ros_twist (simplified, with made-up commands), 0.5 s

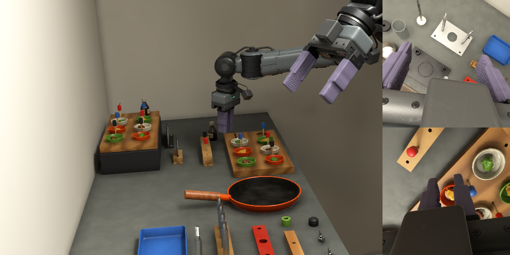R 461 -418 105, 7 -7 -99, -70 -71 0, 23. L 462 383 420, 67 22 -71, 31 -95 0, 94. Base. Camera 792 1320 673, -12 -95 -30, -99 15 -7

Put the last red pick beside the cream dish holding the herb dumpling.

right_twist: {linear: {x: 0.103, y: 0.009, z: -0.013}, angular: {x: 0.01, y: 0.01, z: -0.17}}
right_gripper: {position: 0.023}
left_twist: {linear: {x: 0.000, y: 0.000, z: 0.000}, angular: {x: 0.00, y: 0.00, z: 0.00}}
left_gripper: {position: 0.094}
cmd_vel: {linear: {x: 0.000, y: 0.000}, angular: {z: 0.000}}
